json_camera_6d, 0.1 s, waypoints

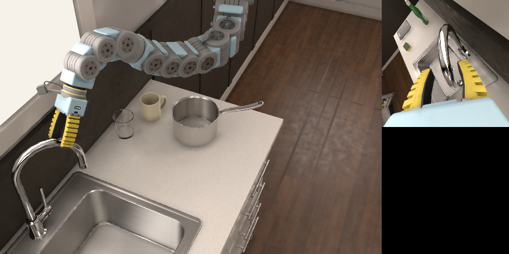R -362 41 1224, -30 94 14, -64 -31 70, 56. Base. Camera 2132, 0 -72 -69
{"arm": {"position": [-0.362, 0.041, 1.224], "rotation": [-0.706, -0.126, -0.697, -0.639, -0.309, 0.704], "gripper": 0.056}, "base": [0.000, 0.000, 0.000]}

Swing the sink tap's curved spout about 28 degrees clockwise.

{"arm": {"position": [-0.366, 0.054, 1.228], "rotation": [-0.706, -0.124, -0.698, -0.641, -0.307, 0.703], "gripper": 0.048}, "base": [0.000, 0.000, 0.000]}
